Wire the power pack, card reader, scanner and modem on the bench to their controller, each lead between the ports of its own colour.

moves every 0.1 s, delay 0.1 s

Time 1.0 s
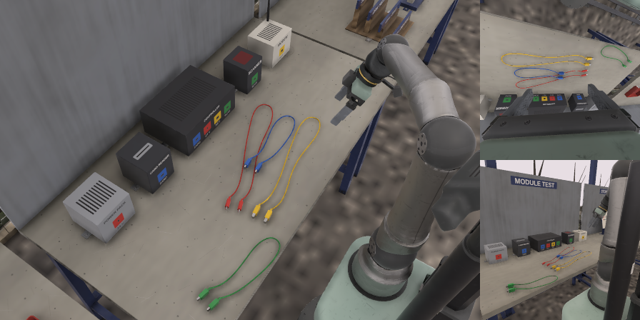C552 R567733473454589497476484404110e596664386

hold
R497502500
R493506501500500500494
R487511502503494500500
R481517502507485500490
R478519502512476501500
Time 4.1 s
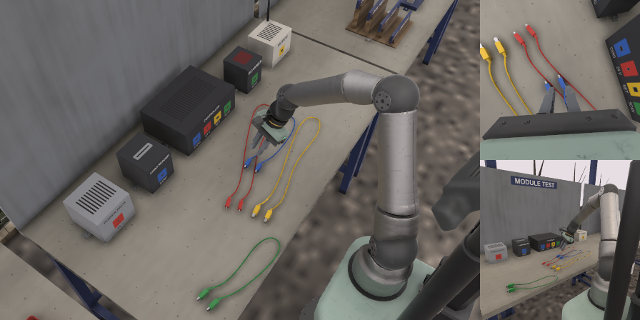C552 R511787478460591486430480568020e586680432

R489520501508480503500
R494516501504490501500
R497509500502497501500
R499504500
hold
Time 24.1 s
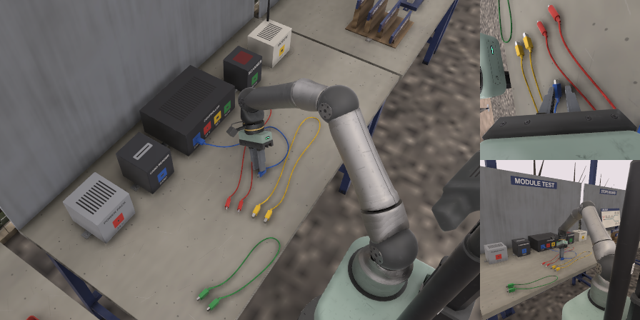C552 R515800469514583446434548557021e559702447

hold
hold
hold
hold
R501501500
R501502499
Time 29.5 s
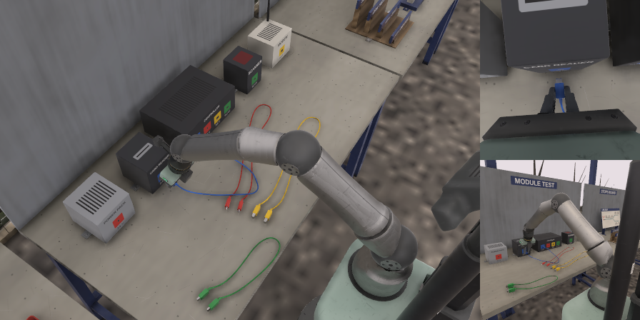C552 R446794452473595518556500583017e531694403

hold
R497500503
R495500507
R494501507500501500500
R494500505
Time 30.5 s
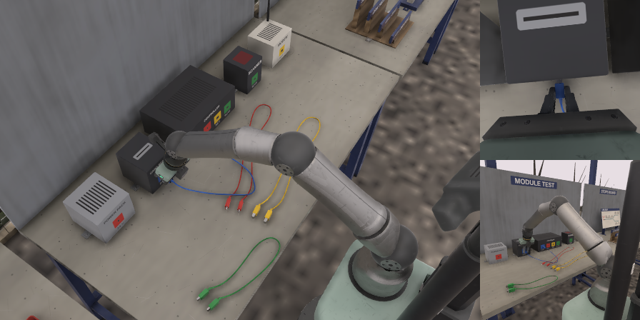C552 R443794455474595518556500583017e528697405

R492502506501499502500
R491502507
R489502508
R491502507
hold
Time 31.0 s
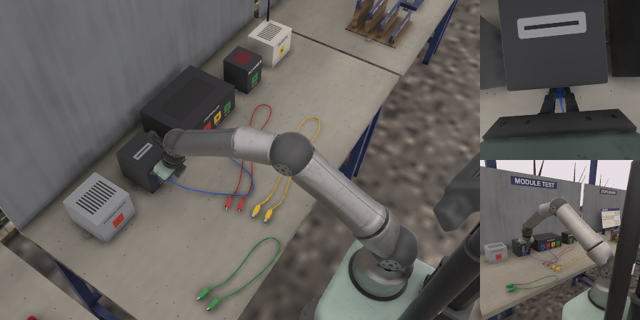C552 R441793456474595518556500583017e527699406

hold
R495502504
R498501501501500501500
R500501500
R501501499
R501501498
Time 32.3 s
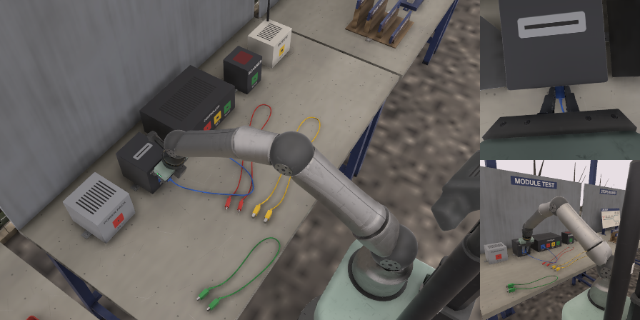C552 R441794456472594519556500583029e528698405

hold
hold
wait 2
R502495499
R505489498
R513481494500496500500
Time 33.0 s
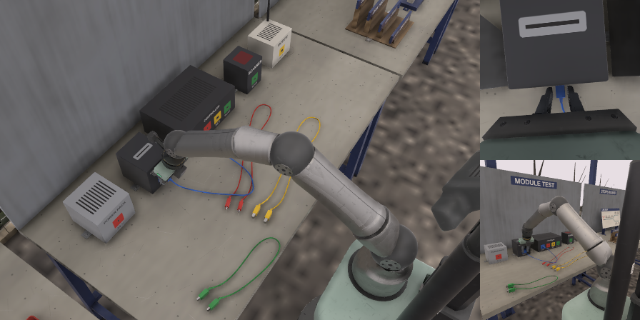C552 R441793456473594519556500583029e528697405

R521477491500490500500
R527480490500482500500
R528487489500474499494
R529491489500470499500
R530493489499468500500
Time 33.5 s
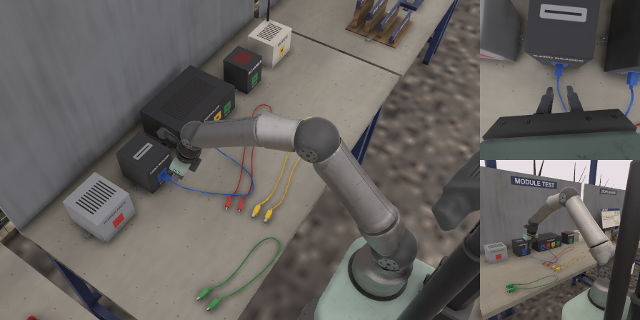C552 R453783451469594511533499595023e542686407

R531496489499468499500
R531499489500468499500
R530500489500468500500
R530501490499469500500e519495509
R530503490500469499500
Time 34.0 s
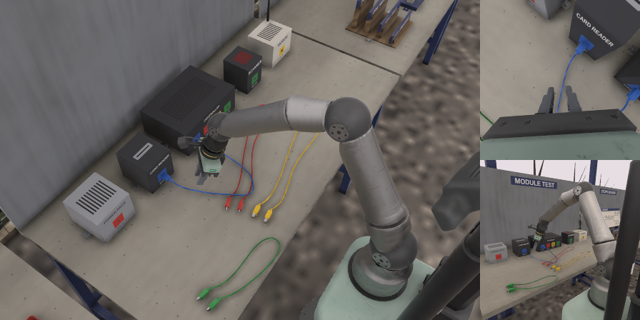C552 R468781446468595494479499598023e558679415

R530505489500468499500
R531506490500468499500
R530508490500468500500
R529510490500469500500
R528511491500470499500
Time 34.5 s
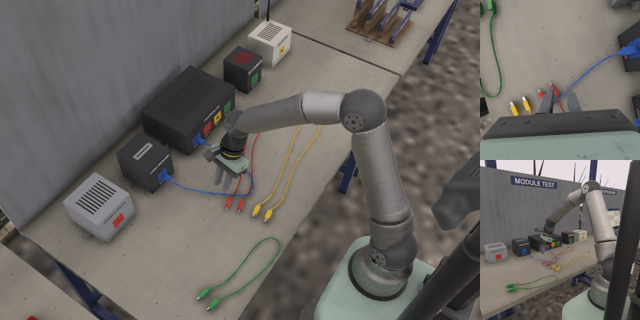C552 R487784440479595476423499564023e565678419

R525513492500474499500
R520514493500480500500
R514514495500488500500
R507512497500494500500
R503507499
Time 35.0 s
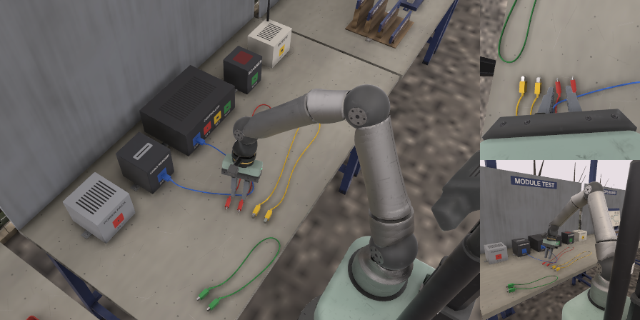C552 R499791436491595470404500526023e568679423

R501502500
hold
hold
R500509500
R500517499
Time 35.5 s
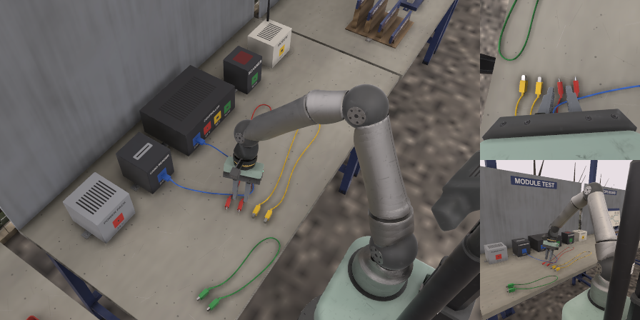C552 R500793436492595470403500525023e568680424

R499521499
R500519499500500500496
R500514500
R500508500
R500504500
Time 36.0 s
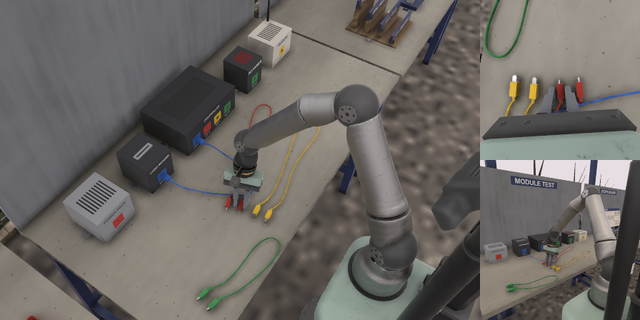C552 R500803436492595469403500525019e564683428

hold
hold
R500500501500500500481
hold
hold
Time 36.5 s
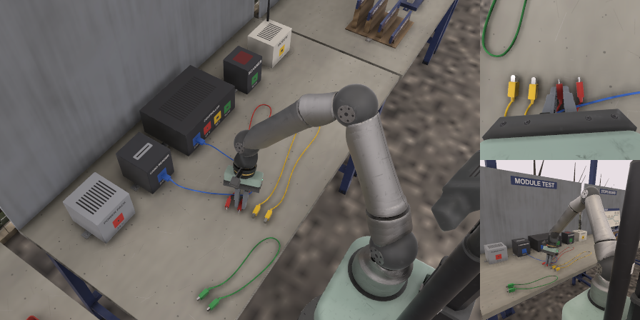C552 R500803436492595470403500525012e564684429

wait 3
R504497498
R509492496
R517485494501503500500
R523479495500508500500
R525474504500517501500
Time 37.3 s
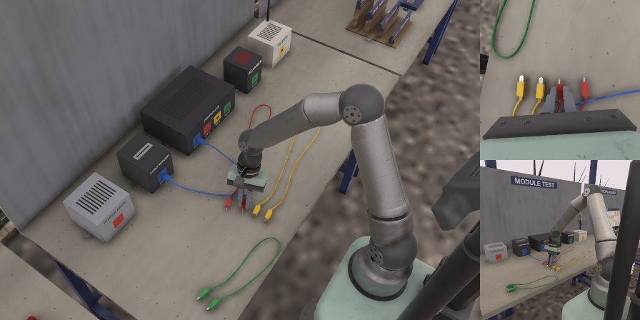C552 R503801435492595470403500525012e568680425

R521473515500524501500
R511477526500527501500
R501483535500528501500
R494489540501528501500
R490493540502528501500
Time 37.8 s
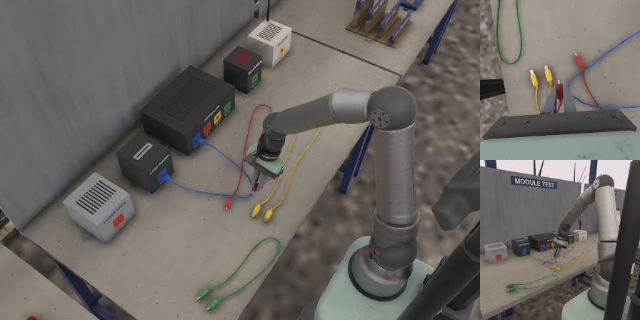C552 R512787445478595477424498565012e579673415

R486496539502529501500
R484498539502529501500
R482500539502529501500
R481502538502528501500
R481503537502528501500
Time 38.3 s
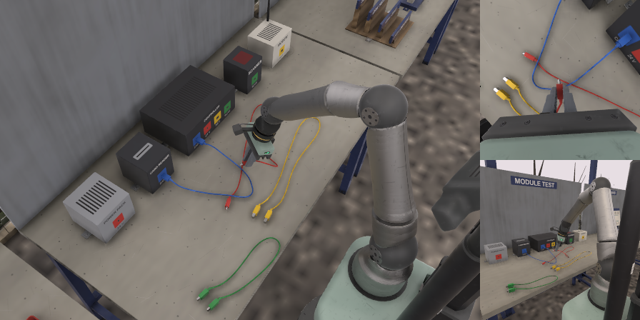C552 R504785467468595495469494595012e574675419

R480504537502529500500
R479505537502529500500
R478506536503528500500
R478508534503528500500
R477509532502527500500
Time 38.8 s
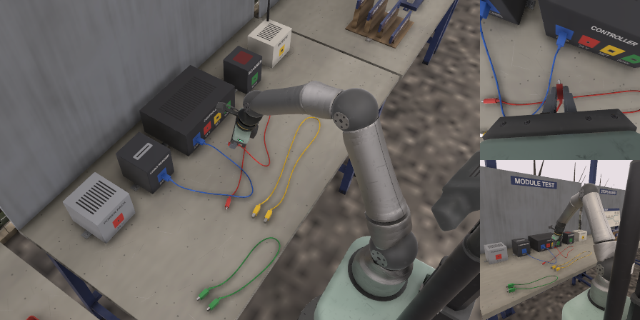C552 R492787487471594516523491597012e560682422

R478511529502522499500
R480512525501516499500
R485510517501509500500
R491507509
R496503504
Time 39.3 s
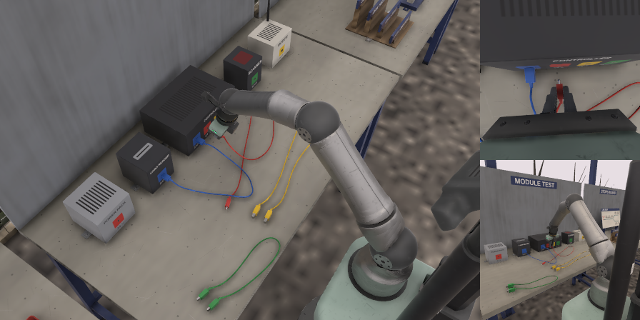C552 R481793501480594527555488582012e543694424

hold
hold
hold
R498500503
R495499506
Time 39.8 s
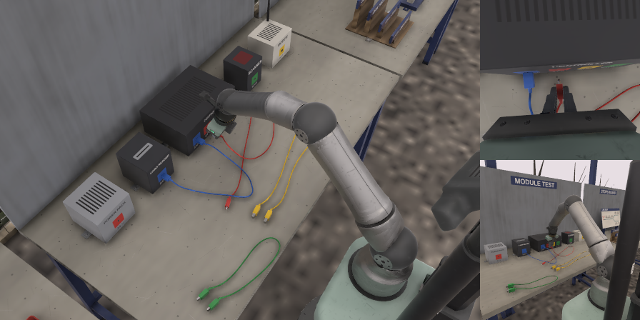C552 R480794502479594527556488582012e542695425

R494500506
R494500505
R495500504
R496500503
R496500502
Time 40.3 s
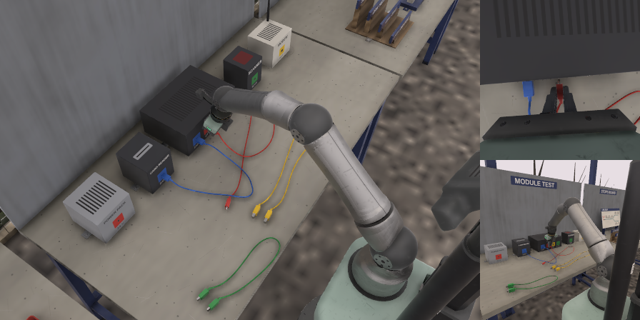C552 R477794505479594527555488582012e540697427

R495501503500500501500
R494500503
R493500504501500501500
R491501504
R491501504
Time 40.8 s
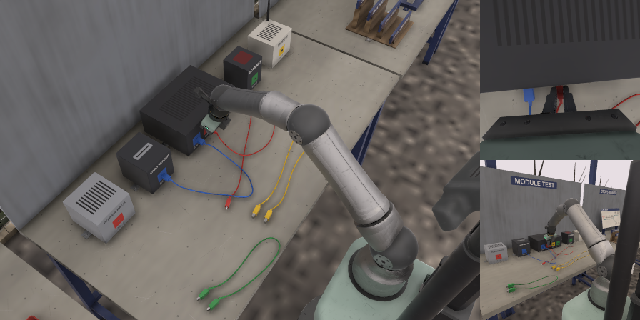C552 R474794506479594528556488582012e539699428

R492501503
hold
hold
R495501502
R497500501501500502500
R499500500500500501500
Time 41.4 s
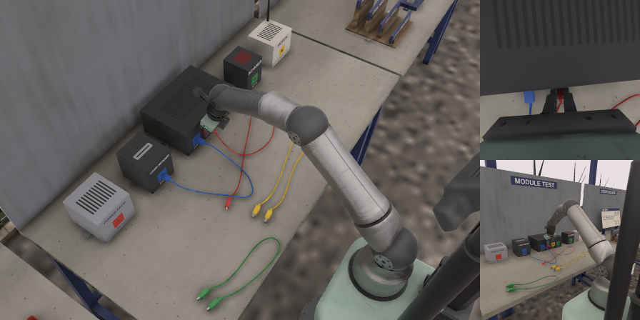C552 R474794506480594527556488582012e539700428

R501500499
hold
hold
R501500499500500500512
R500500499
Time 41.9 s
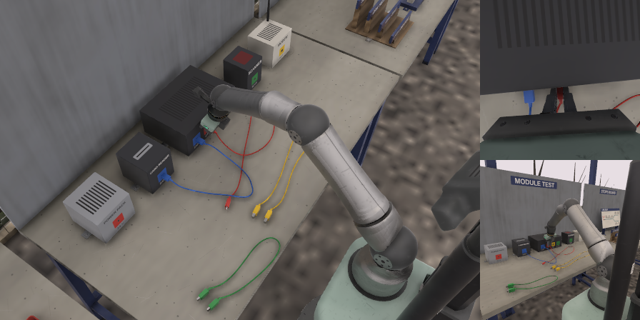C552 R474794506479594528556488582012e539699428

hold
hold
hold
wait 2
R501495499
R502489496
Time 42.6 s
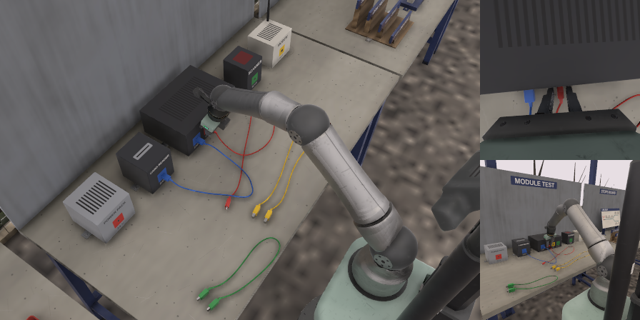C552 R474794506479594528556488582024e539699428

R504482488500498500500
R506479480500494500500
R507480473499485501500
R507485470498477501500
R508489469498473500500
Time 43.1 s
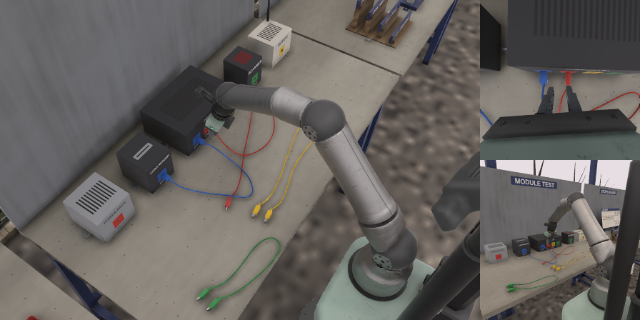C552 R477784496474594523542489590024e546690423

R507493468498471500500
R507495468498471500500
R506497468498471500500
R506499467498471500500e515493501
R507500467498471500500e512495501
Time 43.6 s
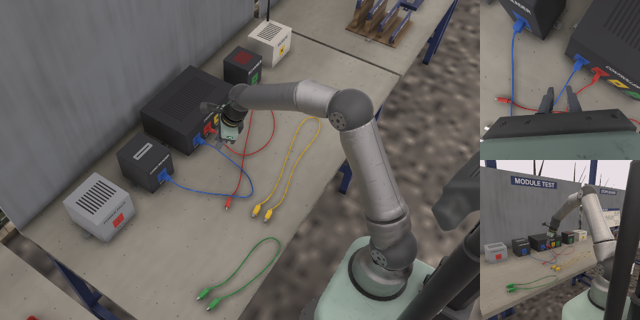C552 R481781480467594506494492599024e560683424

R506501467498471500500
R506503468497471499500
R506504468498471499500
R506505467498471499500
R506506468498471499500
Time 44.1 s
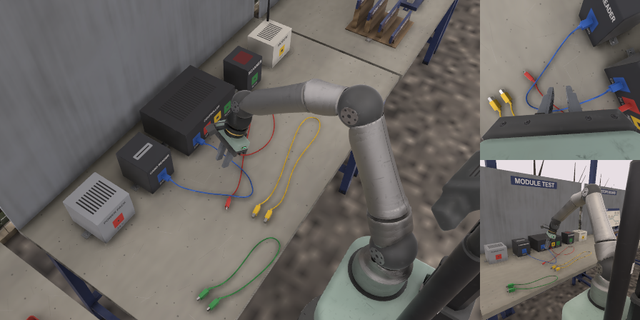C552 R485782461471594483438496578024e565681425

R506509468498471499500
R506510469499471498500
R506511471499473498500
R505513474499478499500
R504514479499483499500
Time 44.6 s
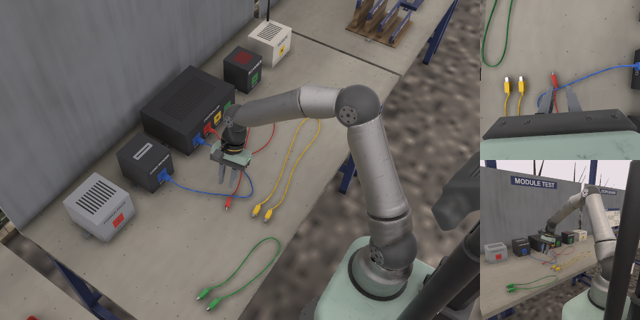C552 R489787444487594469407499536024e564683427

R502513486500490499500
R501511493
R501506497500499500500
hold
hold
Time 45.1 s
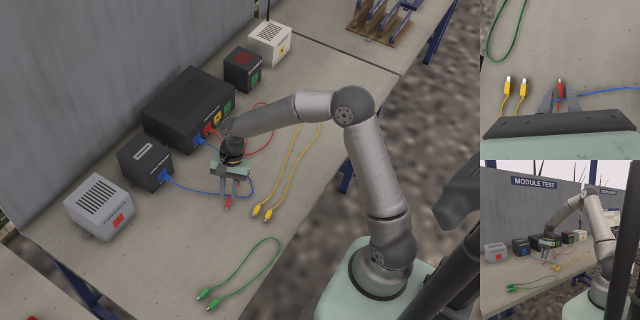C552 R490793438492594468403500523024e562684428

hold
R499508500500501500497
R499516500
R500519500
R500517501
R500512500
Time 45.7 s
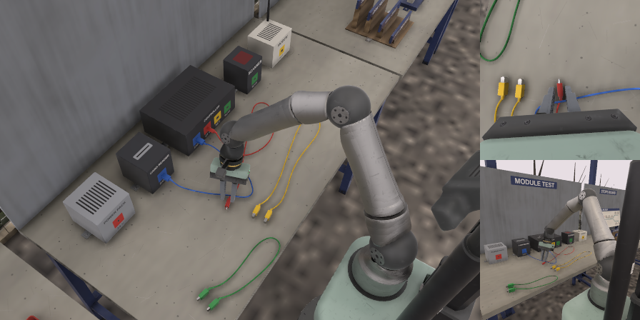C552 R490798438492594468403500524021e560687430

R500507500
hold
hold
R500500500500500501489
hold
